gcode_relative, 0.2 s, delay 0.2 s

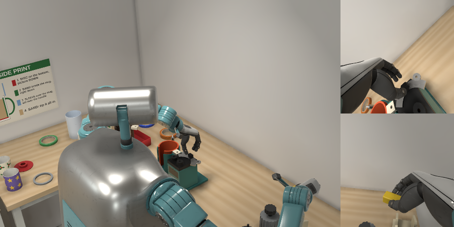R 538 -301 242, 29 59 -76, 95 -25 17, 19, tips 15 28 124, 21 62 126, 4 62 125. L 480 214 185, 0 0 -100, -100 2 0, 29, tips 15 -24 124, 24 -69 125, 7 -69 126. Base. Camera -453 -963 1172, 51 72 -47, 80 -60 -5

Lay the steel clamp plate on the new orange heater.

T1 G91 G1 X0.0 Y0.0 Z0.0 A0.0 B0.0 C0.0 S3.9
T2 G91 G1 X-1.0 Y-0.1 Z-7.0 A0.0 B0.0 C0.5 S22.0
T2 M100 (thumb) 0.0 -5.5 -0.2
T2 M100 (index) 0.1 5.8 -0.6
T2 M100 (middle) 0.0 6.2 -0.1
